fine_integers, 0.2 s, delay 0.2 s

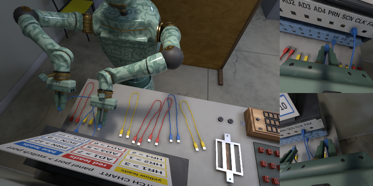R 632 -163 187, 70 1 -72, -1 -100 -2, 14. L 644 17 120, 77 0 -64, -1 -100 -1, 14. Base. Camera 905 270 805, -55 -14 -82, -22 97 -2
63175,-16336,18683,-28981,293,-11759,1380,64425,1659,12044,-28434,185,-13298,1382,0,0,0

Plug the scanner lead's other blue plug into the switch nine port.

63166,-16259,18672,-28998,318,-11784,0,67542,1720,6307,-28449,217,-13370,0,19,-2,-2
